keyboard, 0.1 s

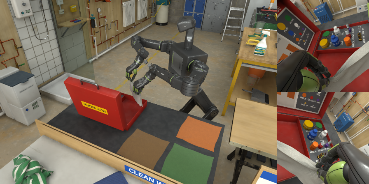R -46 796 1358, 2 100 -6, -94 0 -33, 0, tips 16 43 122, 24 53 125, 6 53 123, -10 43 56, -22 41 51. L 7 795 1176, -2 100 10, 99 1 15, 0, tips 16 -39 124, 25 -51 125, 5 -52 124, -10 -43 56, -22 -42 51. Base. Camera 996, 0 56 83, 100 -1 0

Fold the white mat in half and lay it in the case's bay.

R> a2 s2 e2 L> a8 s4 e2
